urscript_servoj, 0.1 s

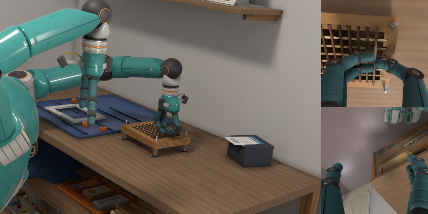R joints 67 143 2 108 -31 109 122, 292 -329 270, 0 0 -100, 0 100 0, 126, tips 0 -75 146, 12 74 147, -12 74 147. L joints 127 54 -72 78 -84 99 -11, 611 137 62, 6 3 -100, 45 -89 0, 0, tips 0 9 129, 12 -7 130, -12 -7 130. Torso joints 306. Base. Camera 177 -1576 637, 22 94 -26, 97 -20 11
servoj([1.1716, 2.4892, 0.0347, 1.8836, -0.5492, 1.8941, 2.1254]) # right
rq_move(0) # right
set_thumb([0.000, -0.075, 0.146]) # right
set_index([0.012, 0.074, 0.147]) # right
set_middle([-0.012, 0.074, 0.147]) # right
servoj([2.2192, 0.9453, -1.2621, 1.3557, -1.4723, 1.7346, -0.1860]) # left
rq_move(255) # left
set_thumb([0.000, 0.009, 0.129]) # left
set_index([0.012, -0.007, 0.130]) # left
set_middle([-0.012, -0.007, 0.130]) # left
set_torso([0.306])
set_base([0.000, 0.000, 0.0000])

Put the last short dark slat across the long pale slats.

servoj([2.2142, 0.9480, -1.2627, 1.3673, -1.4737, 1.7297, -0.1796]) # left
set_thumb([0.000, -0.009, 0.115]) # left
set_index([0.012, 0.008, 0.120]) # left
set_middle([-0.012, 0.008, 0.121]) # left
set_base([0.000, 0.000, -0.0001])
